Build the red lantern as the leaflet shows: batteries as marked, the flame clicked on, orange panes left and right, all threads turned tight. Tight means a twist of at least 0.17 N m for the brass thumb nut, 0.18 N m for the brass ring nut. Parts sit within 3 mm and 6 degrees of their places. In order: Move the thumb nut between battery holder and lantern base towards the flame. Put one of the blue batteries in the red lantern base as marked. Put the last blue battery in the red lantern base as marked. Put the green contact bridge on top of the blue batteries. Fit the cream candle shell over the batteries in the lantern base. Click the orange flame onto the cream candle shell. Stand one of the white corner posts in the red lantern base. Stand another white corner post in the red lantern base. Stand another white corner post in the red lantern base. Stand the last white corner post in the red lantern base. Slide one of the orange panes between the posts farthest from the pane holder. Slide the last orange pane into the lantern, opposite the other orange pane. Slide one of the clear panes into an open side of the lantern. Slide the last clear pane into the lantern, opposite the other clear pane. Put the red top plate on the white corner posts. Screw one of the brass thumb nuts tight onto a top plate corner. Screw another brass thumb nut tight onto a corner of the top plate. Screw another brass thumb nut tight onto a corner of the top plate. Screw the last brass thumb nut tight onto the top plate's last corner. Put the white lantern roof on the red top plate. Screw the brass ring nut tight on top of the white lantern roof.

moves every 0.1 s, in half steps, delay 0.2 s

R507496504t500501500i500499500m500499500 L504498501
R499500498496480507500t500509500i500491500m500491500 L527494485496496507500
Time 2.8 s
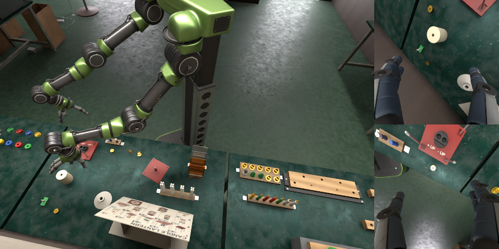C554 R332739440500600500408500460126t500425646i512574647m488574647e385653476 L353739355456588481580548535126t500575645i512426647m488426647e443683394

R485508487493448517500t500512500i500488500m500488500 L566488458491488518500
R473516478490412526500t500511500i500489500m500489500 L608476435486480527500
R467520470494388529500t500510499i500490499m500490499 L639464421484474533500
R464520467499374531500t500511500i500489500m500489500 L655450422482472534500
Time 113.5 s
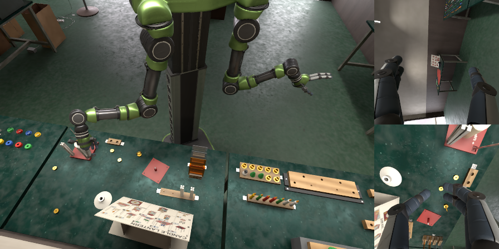C554 R380741381501600503476498597024t500479645i512520646m488520646e451704433 L702689466598514487486599502126t500575645i512426647m488426647e577708484

R605500467471382552500
R604500469469384558500
R604502469474384561500
R605500467482382562500
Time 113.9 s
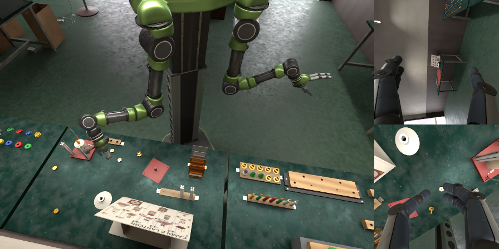C554 R396741374486598489420495560024t500479645i512520646m488520646e461706436 L702689466598514487486599502126t500575645i512426647m488426647e577708484

R605502466491380562500
R608502464499380562500
R608502464506380560500
R608500462512380560500
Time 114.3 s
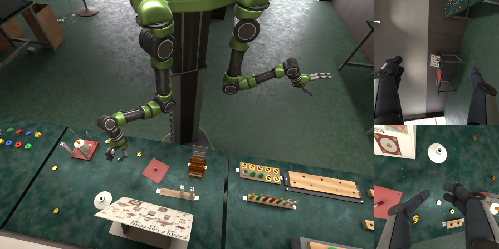C554 R410741369470589466405472511024t500479645i512520646m488520646e476707445 L702689466598514487486599502126t500575645i512426647m488426647e577708484

R608500462519378557500
R609500460523378558500
R609500460523380558500
R607500460523380557500
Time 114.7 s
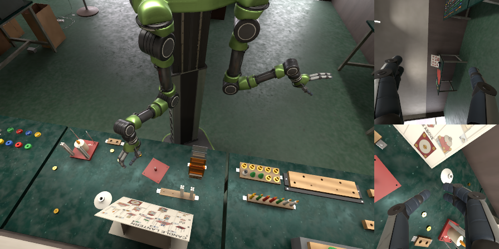C554 R427741363470580448432444454024t500479645i512520646m488520646e480707453 L702689466598514487486599502126t500575645i512426647m488426647e577708484

R607498460526380555500
R605498459530380554500
R605498459533380551500
R606498457538380548500
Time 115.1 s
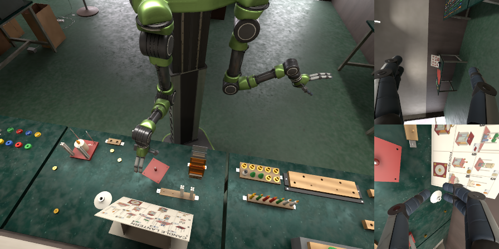C554 R445742356481579442495440420024t500479645i512520646m488520646e476707455 L702689466598514487486599502126t500575645i512426647m488426647e577708484

R604498457541380545500
R601498458549380541500
R599498460555382534500
R597496459563384528500
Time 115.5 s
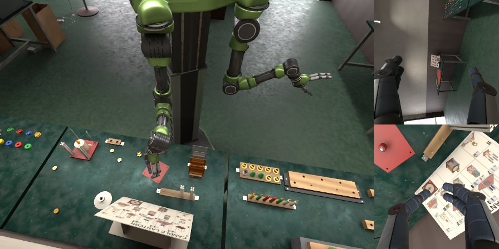C554 R464742349496587451568467434024t500479645i512520646m488520646e473707448 L702689466598514487486599502126t500575645i512426647m488426647e577708484

R594496460568386524500
R597496459559382519500
R601498460539376515500
R598504463520384510500
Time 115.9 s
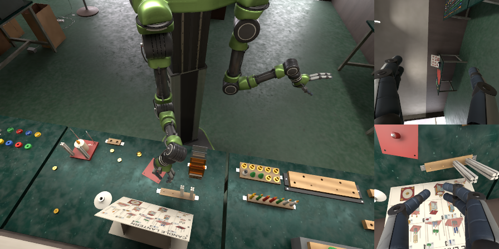C554 R480742343502598482599495484024t500479645i512520646m488520646e476707431 L702689466598514487486599502126t500575645i512426647m488426647e577708484

R588514469507404504500
R567518477502434501500
R541516487501462498500
R518508495499482498500
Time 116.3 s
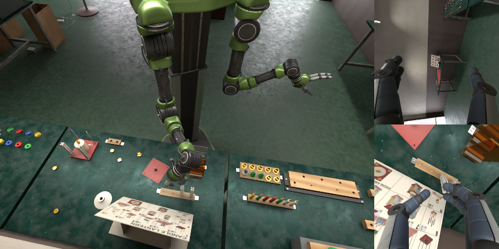C554 R496743337499600500590500545024t500479645i512520646m488520646e481705423 L702689466598514487486599502126t500575645i512426647m488426647e577708484

hold
R500500500
hold
hold
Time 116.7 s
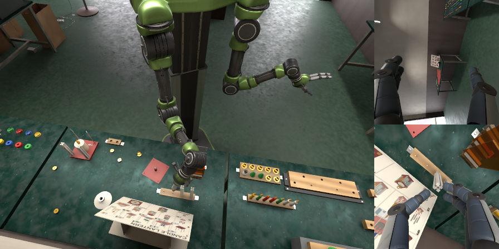C554 R501745335500600501581500559024t500479645i512520646m488520646e482705423 L702689466598514487486599502126t500575645i512426647m488426647e577708484

hold
hold
R495500503
hold
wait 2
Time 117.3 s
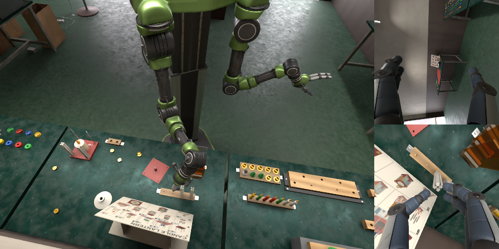C554 R501745335500600500581500559024t500479645i512520646m488520646e482705423 L702689466598514487486599502126t500575645i512426647m488426647e577708484

hold
R498514501500502500500
R496530501499504502500
R496544501
R498550501
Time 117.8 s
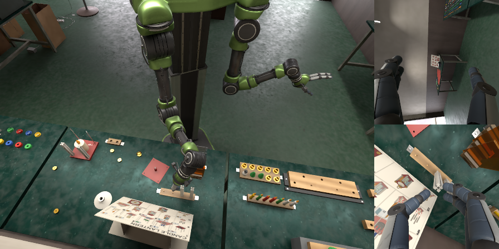C554 R501745335500600500581500559024t500479645i512520646m488520646e481705423 L702689466598514487486599502126t500575645i512426647m488426647e577708484

R498548501
R499546504
R498540501
R499534502
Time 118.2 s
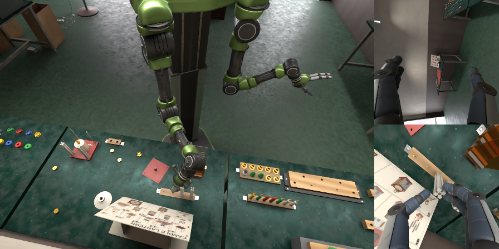C554 R500752335499600500582501558024t500479645i512520646m488520646e481705424 L702689466598514487486599502126t500575645i512426647m488426647e577708484

R498522501
R499512502
hold
hold
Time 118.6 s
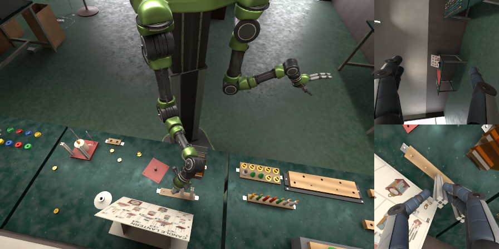C554 R500758335499600500582501558024t500479645i512520646m488520646e481705424 L702689466598514487486599502126t500575645i512426647m488426647e577708484

hold
Rt500504500i500497500m500497500
Rt500505500i500496500m500496500
hold
Rt500505500i500496500m500496500
